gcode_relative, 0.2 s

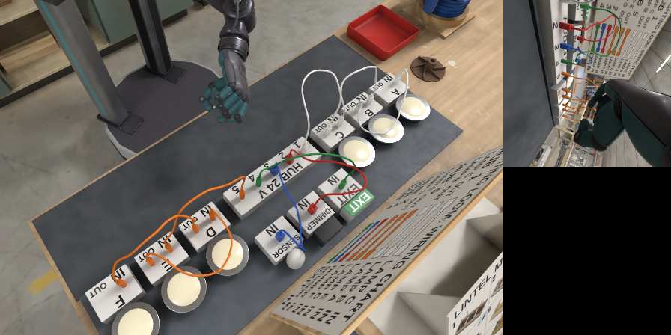R 559 -400 169, -32 -83 -45, 93 -37 2, 11, tips 18 27 104, 17 69 105, 6 36 87, -8 32 78, -18 32 70. Base. Camera 847 -764 769, -22 43 -87, 88 48 1

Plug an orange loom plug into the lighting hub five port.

G91 G1 X-4.2 Y1.9 Z12.6 A0.0 B0.0 C0.0 S10.2
